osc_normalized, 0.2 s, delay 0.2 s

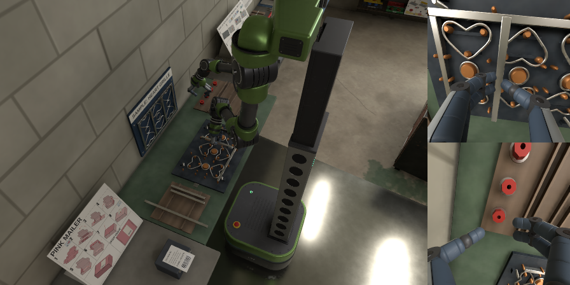R 571 -291 874, -6 -2 -100, -92 -39 6, 42, tips 0 -30 129, 12 29 131, -12 29 131. L 335 -3 862, 1 -7 -100, 1 100 -7, 6, tips 0 11 144, 12 -11 147, -12 -12 146. Base. Camera -174 1029 2211, 29 -58 -76, -91 -42 -4

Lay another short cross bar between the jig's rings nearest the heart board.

[0.000, 0.000, 0.000, 0.000, 0.000, 0.000, 0.34, 0.000, 0.000, 0.000, 0.000, 0.000, 0.000, 0.000, 0.000, 0.000, -0.001, -0.002, -0.013, 0.000, 0.000, 0.000, 1.00, 0.000, 0.000, 0.000, 0.000, 0.000, 0.000, 0.000, 0.000, 0.000, 0.000, 0.000, 0.000]
